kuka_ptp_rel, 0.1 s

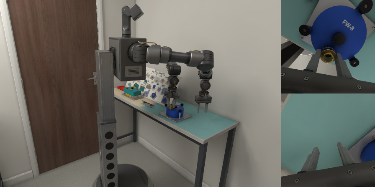R joints 87 22 -120 78 -59 3 76, 569 -236 90, -1 -1 -100, -95 31 0, 47. L joints 85 -18 -116 86 -66 -3 53, 388 -91 103, 0 0 -100, 63 -78 0, 37. Torso joints 907. Base. Camera -314 -1297 639, 33 89 -30, 94 -34 1

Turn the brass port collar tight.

R: PTP_REL {A1 -0.20, A2 -0.12, A3 -0.06, A4 -0.26, A5 0.13, A6 -0.03, A7 -0.09}
L: PTP_REL {A1 -0.23, A2 0.02, A3 -0.15, A4 -0.14, A5 0.11, A6 -0.15, A7 -12.18}
L: GRIP(26.4)
SET_torso({t1 1.9})
